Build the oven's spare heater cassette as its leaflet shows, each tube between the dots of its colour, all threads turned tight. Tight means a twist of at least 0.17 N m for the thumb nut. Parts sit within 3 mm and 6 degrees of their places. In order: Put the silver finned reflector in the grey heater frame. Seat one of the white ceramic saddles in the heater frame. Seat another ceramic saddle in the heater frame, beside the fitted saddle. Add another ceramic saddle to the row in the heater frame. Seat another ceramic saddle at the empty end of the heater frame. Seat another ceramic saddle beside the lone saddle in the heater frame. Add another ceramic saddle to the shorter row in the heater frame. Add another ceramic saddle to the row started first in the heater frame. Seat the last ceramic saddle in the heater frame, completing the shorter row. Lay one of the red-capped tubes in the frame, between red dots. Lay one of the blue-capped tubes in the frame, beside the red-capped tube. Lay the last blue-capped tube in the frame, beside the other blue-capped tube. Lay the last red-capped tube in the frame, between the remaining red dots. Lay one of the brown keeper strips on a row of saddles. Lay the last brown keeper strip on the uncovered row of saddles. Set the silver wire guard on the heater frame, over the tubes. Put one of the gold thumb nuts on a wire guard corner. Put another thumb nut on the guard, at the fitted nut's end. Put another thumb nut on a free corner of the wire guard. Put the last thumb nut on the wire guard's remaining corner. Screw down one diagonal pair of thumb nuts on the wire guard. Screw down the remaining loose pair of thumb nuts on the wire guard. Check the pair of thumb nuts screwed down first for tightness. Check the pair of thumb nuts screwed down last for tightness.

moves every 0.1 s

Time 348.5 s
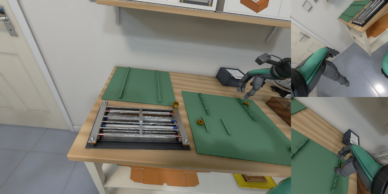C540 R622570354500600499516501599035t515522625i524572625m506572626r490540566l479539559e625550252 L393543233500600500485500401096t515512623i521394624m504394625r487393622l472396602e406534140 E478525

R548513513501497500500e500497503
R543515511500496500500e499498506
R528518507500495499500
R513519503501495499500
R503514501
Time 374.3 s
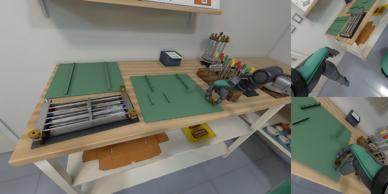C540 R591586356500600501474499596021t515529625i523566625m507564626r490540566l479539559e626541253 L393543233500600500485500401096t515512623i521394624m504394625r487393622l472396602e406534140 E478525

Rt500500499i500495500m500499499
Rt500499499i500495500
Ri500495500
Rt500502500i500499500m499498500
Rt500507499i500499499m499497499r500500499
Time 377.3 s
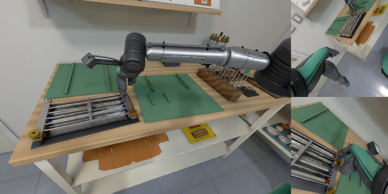C540 R488573342500600501473499596016t516530624i523560626m506562625r490542556l478541551e577519306 L393543233500600500485500401096t515512623i521394624m504394625r487393622l472396602e406534140 E478525

R445499491e445494510
R445499492e446496506
R445500492e445498502
R445499492e445499498
R445500491e445501494
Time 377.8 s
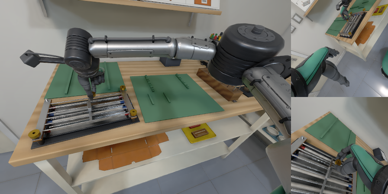C540 R456573338500600501473499596016t515530624i523560626m506562625r490543556l478541551e548517308 L393543233500600500485500401096t515512623i521394624m504394625r487393622l472396602e406534140 E478525

R445500491
R444499492
R445499492
R448499493e448515479
R459499494e459518481
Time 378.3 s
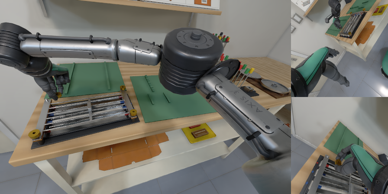C540 R428573334500600500473500596016t515530624i523560626m506562625r490543556l478541551e520522301 L393543233500600500485500401096t515512623i521394624m504394625r487393622l472396602e406534140 E478525

R473501496e472517486
R487500500e486510492
R495500501
hold
hold
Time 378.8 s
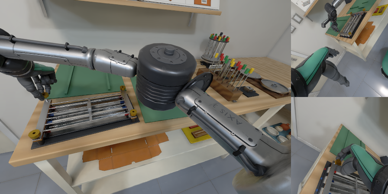C540 R420573333500600501473499596016t515530624i523560626m506562625r490543556l478541551e512527296 L393543233500600500485500401096t515512623i521394624m504394625r487393622l472396602e406534140 E478525

R500500500t499511497l500501500
hold
hold
R499501500
R498504500
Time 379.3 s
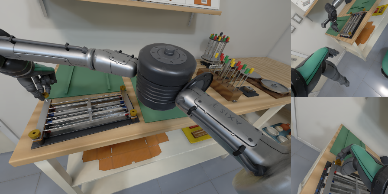C540 R420573333499600501473499596016t515530624i523560626m506562625r490543556l478542551e512527296 L393543233500600500485500401096t515512623i521394624m504394625r487393622l472396602e406534140 E478525

R499504500
R500503500
R501502500
R500503500
R500503500
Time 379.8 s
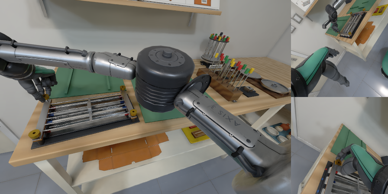C540 R419575333499600501473499596016t515530624i523560626m506562625r490543556l478542551e511528296 L393543233500600500485500401096t515512623i521394624m504394625r487393622l472396602e406534140 E478525

R500503500
hold
hold
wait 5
R500500500
R500502500t500508498i500496499m500495498
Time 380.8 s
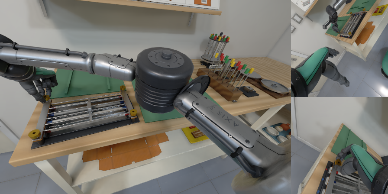C540 R419576334499600501473499596016t515530624i523560626m506562625r490543556l478542551e511528296 L393543233500600500485500401096t515512623i521394624m504394625r487393622l472396602e406534140 E478525

Rt500503499i500499499m500498499
Rt500499500i500501500m500501500
Rt500499500i500502500
Rt500499500i500502500m500502500
Rt500498500i500503500m500503500
Rt500495500i500507500m500506500r500499501l500499501
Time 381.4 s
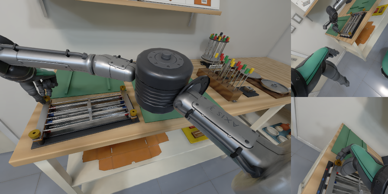C540 R419577334499600501473499596022t514527625i524563625m506565626r490543556l478542551e511528296 L393543233500600500485500401096t515512623i521394624m504394625r487393622l472396602e406534140 E478525

Ri500508500r500499502l500500503
Rt501497500i500506500r500498506l500499504
Rr500499504l501498506
Rl501498503
Rr500498503l500499502
